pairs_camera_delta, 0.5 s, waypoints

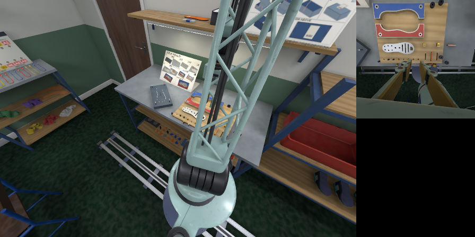R 199 -106 758, 0 63 77, 74 52 -43, 30. Base. Camera 775, 0 -63 -77

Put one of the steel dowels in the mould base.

position x=+0 y=+77 z=+95 rotation rx=+0.2 ry=+0.1 rz=+0.0
